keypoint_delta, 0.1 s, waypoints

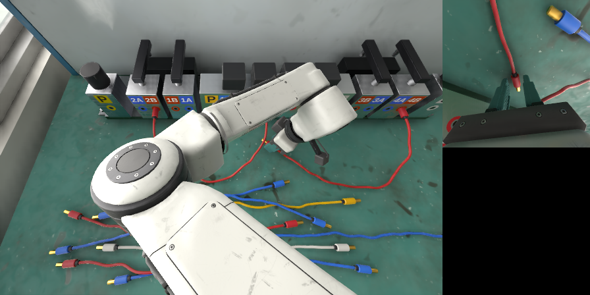R 159 514 231, -18 97 16, -65 0 -76, 30. Base. Head 0 67. Camera 542, 0 92 39, 100 0 0

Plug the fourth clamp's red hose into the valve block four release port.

R500508499500500501500500502 B500500500 E499499
